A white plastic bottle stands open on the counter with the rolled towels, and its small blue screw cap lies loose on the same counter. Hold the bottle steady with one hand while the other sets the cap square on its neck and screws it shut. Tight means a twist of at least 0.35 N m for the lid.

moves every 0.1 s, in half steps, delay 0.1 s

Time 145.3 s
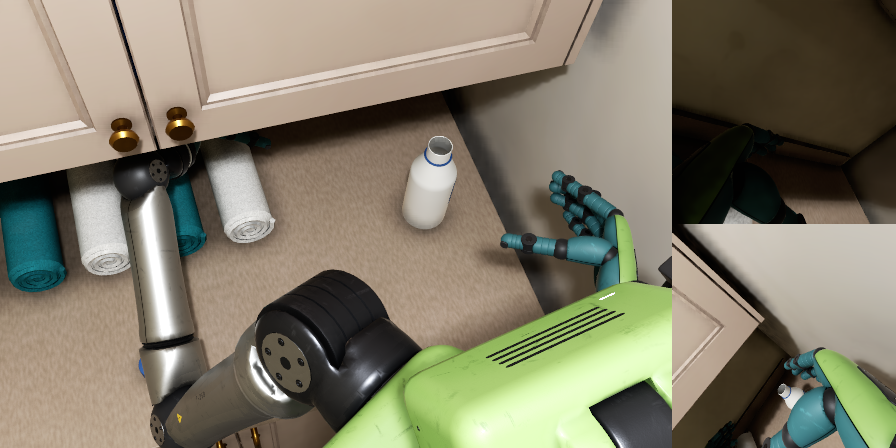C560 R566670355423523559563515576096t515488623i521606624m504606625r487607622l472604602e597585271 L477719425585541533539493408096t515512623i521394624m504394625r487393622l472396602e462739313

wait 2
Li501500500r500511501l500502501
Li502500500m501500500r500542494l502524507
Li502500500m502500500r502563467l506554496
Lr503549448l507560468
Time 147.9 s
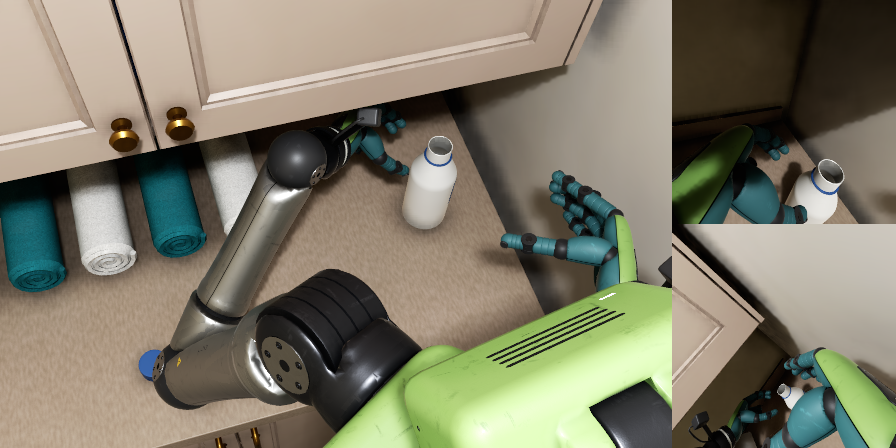C560 R566670355423523559563515576096t515488623i521606624m504606625r487607622l472604602e597584271 L533712406572569506508500400066t515493624i524413626m506413625r490460567l479461560e461737328

hold
hold
L512502498
L533502496
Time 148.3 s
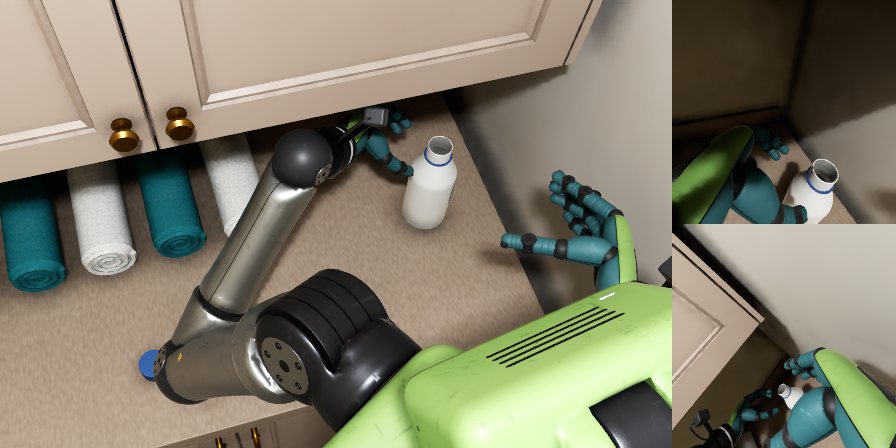C560 R566670355423523559563515576096t515488623i521606624m504606625r487607622l472604602e597585271 L534712406572569505507500400066t515493624i524413626m506413625r490460567l479461560e461737330

L547502495
L550502498t500499500m500501500
L542500501t500495500i500504500m500505500
L530500502498500501500
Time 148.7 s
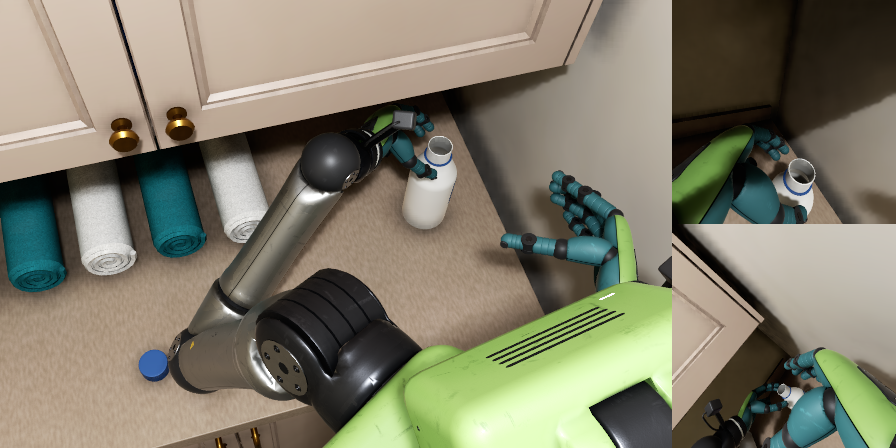C560 R566670355423523559563515576096t515488623i521606624m504606625r487607622l472604602e597585271 L544712406572569505507500400065t515493624i524413626m506413625r490460567l479461560e465738334

L516500500t500495500i500504500m500505500
Lt500496500i500504500m500505500
Lt500496500i500505500m500505500
Lt500496500i500505500m500505500
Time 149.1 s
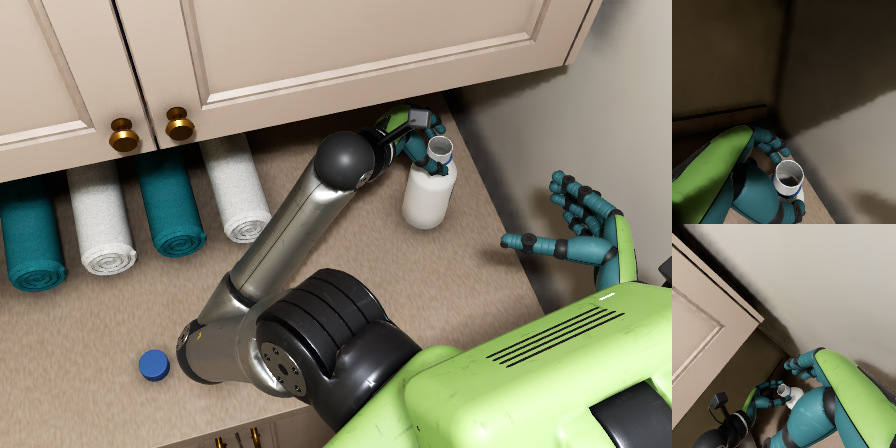C560 R566670355423523559563515576096t515488623i521606624m504606625r487607622l472604602e597584271 L547712406572570505507499400052t515487624i524419626m506420625r490460567l479461560e467738337

Lt500496500i500505500m500505500
Lt500496500i500505500m500505500
Lt500496500i500506500m500505500
Lt500496500i500506500m500505500
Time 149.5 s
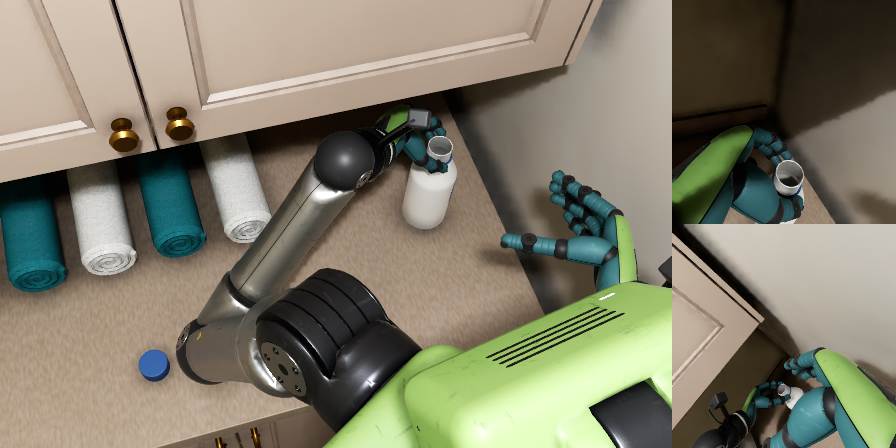C560 R566670355423523559563515576096t515488623i521606624m504606625r487607622l472604602e597585271 L547712406572570505507499400041t515482624i524425626m506427625r490460567l479461560e467738337

Lt500496500i500506500m500505500
Lt500496500i500506500m500505500
Lt500496500i500506500m500500499
Lt500499500i500502500m500501500
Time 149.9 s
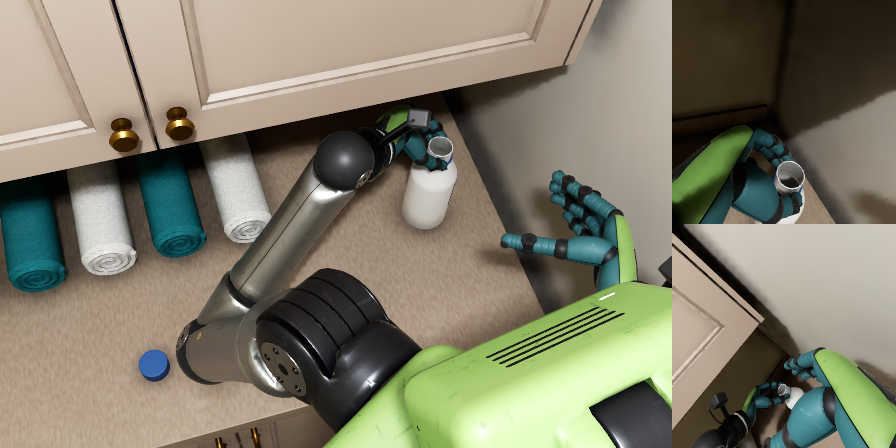C560 R566670355423523559563515576096t515488623i521606624m504606625r487607622l472604602e597585271 L547712406572570505507499400032t515479625i524432626m506431626r490460567l479461560e467738337

Lt501482496i499509497m500509497r500500498l500500498
R503510495497498497500 L505496496500504500500t503467489i498517494m499517494r500500497l501500497
R506526485492496491500 L510492490500510500500t505457482i497522492m499521491r500500497
R509542477487492485500 L515486483502518499500i497521492r500500497l501499497
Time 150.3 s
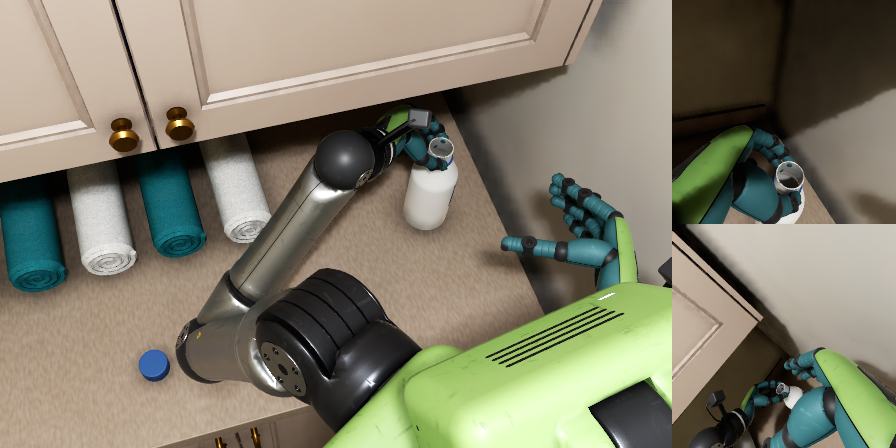C560 R566672354423525558563515577096t515488623i521606624m504606625r487607622l472604602e597585272 L547712405572570503505499400029t515477624i524434625m506432625r490460564l479461558e467738337

R512552470484490480500 L518482478502522499500t505458482i496523492m499522490r500500497
R513558469479488478500 L523482474500524500500m499523490r500500497l500500498
R515560467479488478500 L526484471500526500500r500500497l500500498
R515558467481488477500 L527488470500524500500
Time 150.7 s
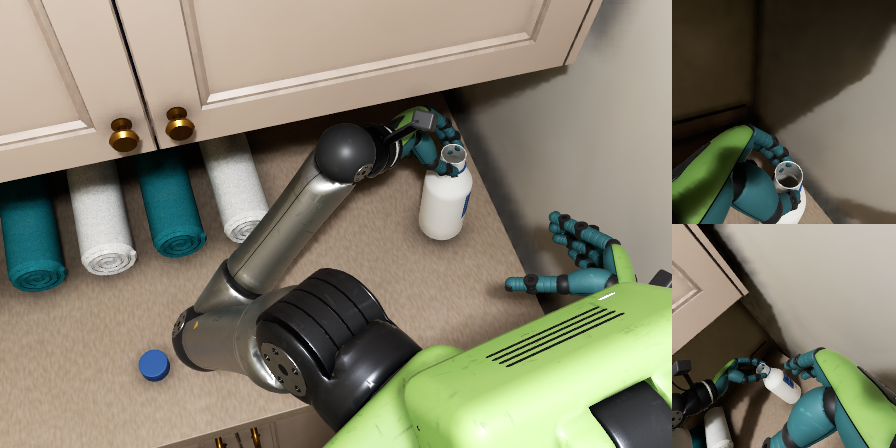C560 R568684347424543548559516579096t515488623i521606624m504606625r487607622l472604602e597585273 L552709400571570492489500401028t515476624i523434626m507432625r490460561l479460555e466736341

R512560467481488477500 L526490469500524500500i498523491r500499497l500499498
R512560467481490477500 L526492466500526500500
R512560467481490480500 L525492464499526498500
R513560469479488478500 L525494464499524498500t507458481m497523489r500499498l500499498
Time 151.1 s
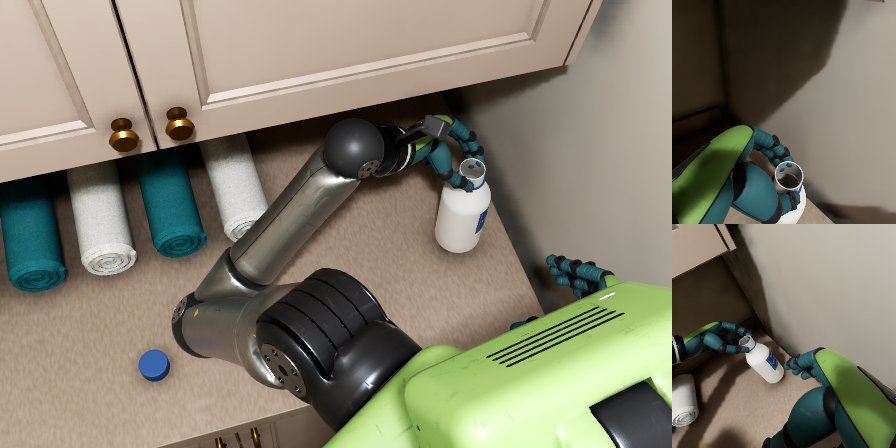C560 R571698339429562534555518582096t515488623i521606624m504606625r487607622l472604602e595587276 L558707392568570479470500405028t514476624i524434626m508432626r490459558l478459553e465734345

R513560469481488477500 L525496464499524498500
R510550474484490480500 L519496469497522500500
R505540478487492485500 L511496476496516498500r499498499
R504524486492496491500 L507496486497510500500
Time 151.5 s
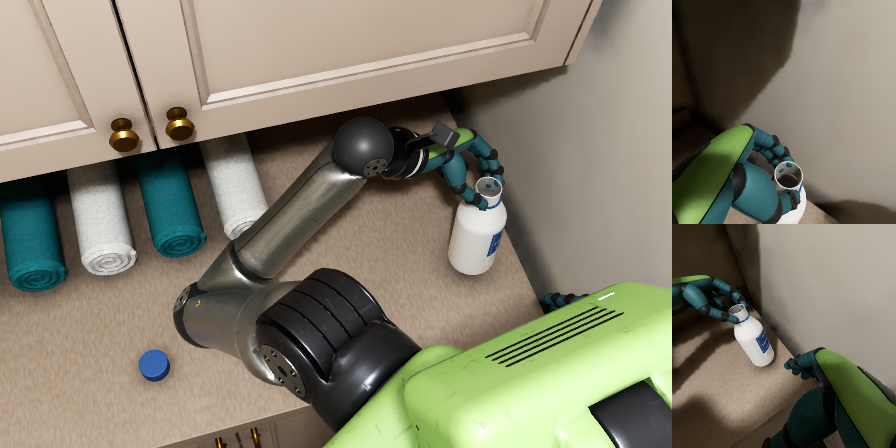C560 R574710333437575520551521584096t515488623i521606624m504606625r487607622l472604602e590590282 L562706384564569467455499411027t514476624i524434626m506432626r490458556l478458551e466733348

L503498495
R500500500500500500500 L498500501500498500500
L497500503
hold
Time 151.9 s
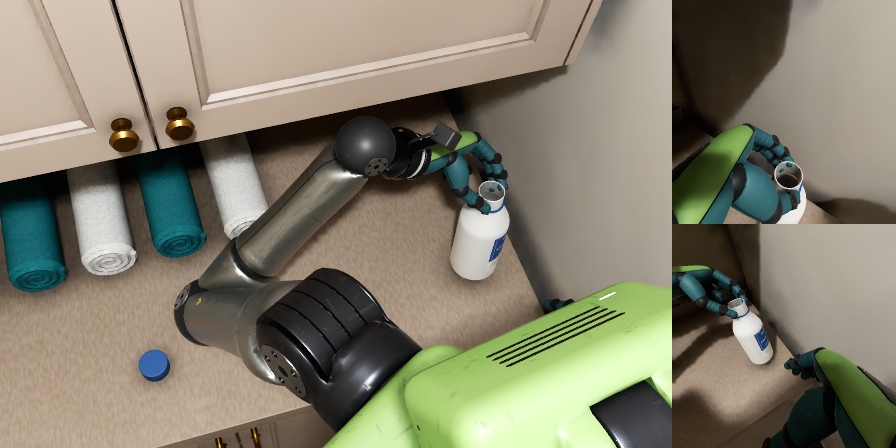C560 R574711332438576518551521584096t515488623i521606624m504606625r487607622l472604602e589590283 L562706383563569465453498412027t514476624i524434626m506432626r490457556l478458551e466733349

hold
Lt507459481
R499502498
R492504496497498503500
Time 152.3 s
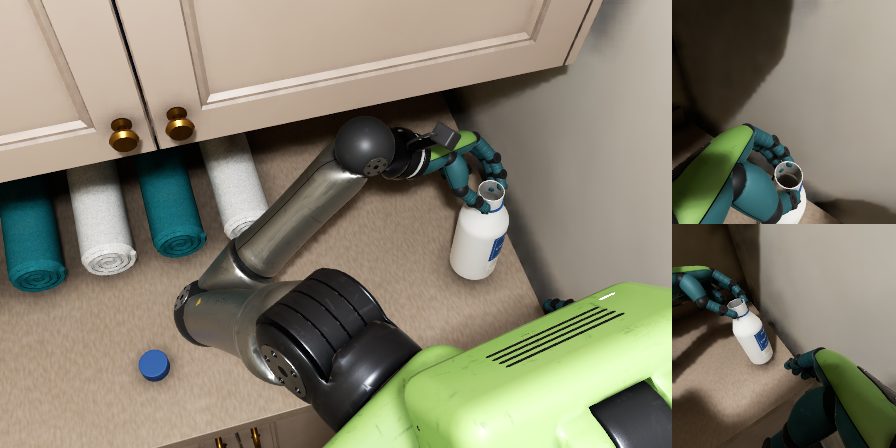C560 R574711332438576519551521584096t515488623i521606624m504606625r487607622l472604602e589590283 L562706383563569465453498412027t515476624i524434626m506433625r490457556l478458551e466733349

R481508492494494505500
R469510487490490510500
R454512481486486514500
R443514477483482517500
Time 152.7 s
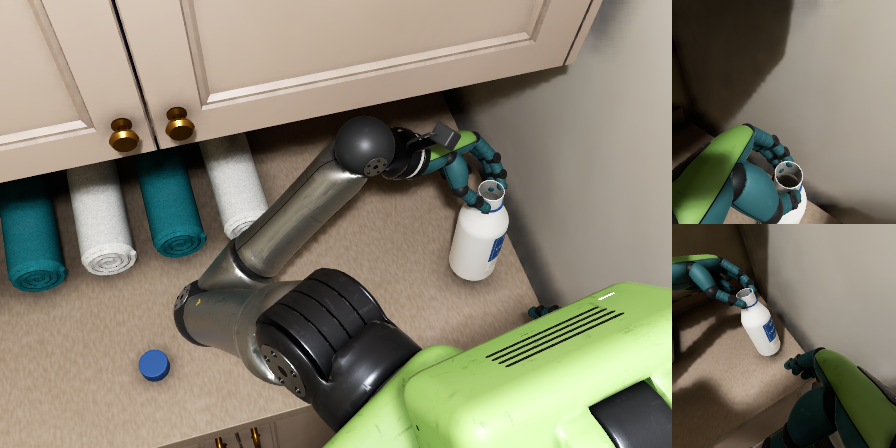C560 R569713330433573511545528585096t515488623i521606624m504606625r487607622l472604602e592591284 L562706383563569465453498412027t515476624i524434626m506433625r490457556l478458551e466733349

R436510472481478521500e569522511
R432504468481474524500
R432498468482472522500
R439494473485472520500e598550506
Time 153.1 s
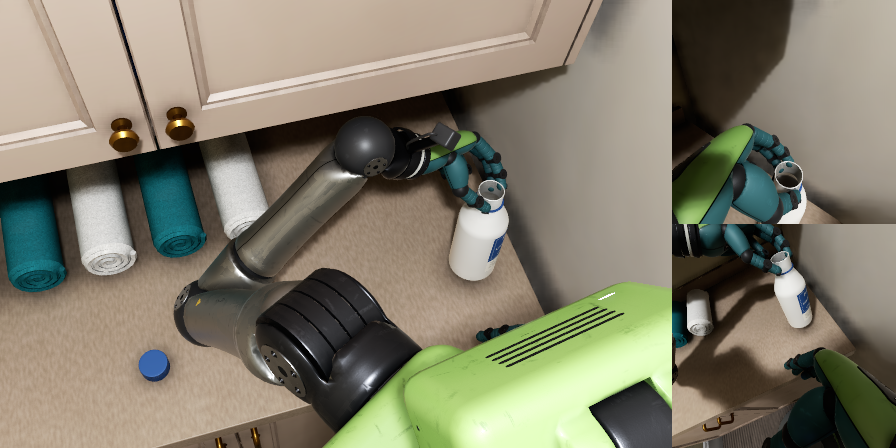C560 R554714323423563490525545586096t515488623i521606624m504606625r487607622l472604602e607596286 L562706383563569465453498412027t515476624i524434626m506433625r490457556l478458551e466733349

R506502501500498500500
hold
R503500500
hold
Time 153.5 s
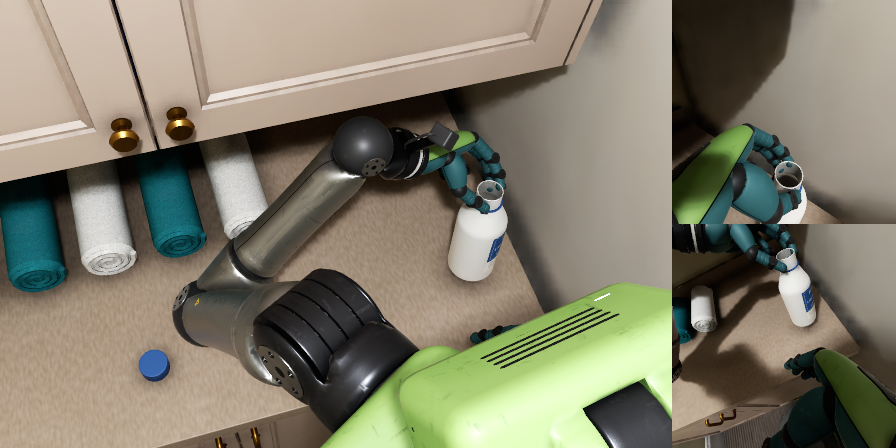C560 R554714323424563489524544586096t515488623i521606624m504606625r487607622l472604602e608597286 L562706383563569465453498412027t516476624i524434626m506433625r490457556l478458551e466733349

hold
hold
Re488496502
hold
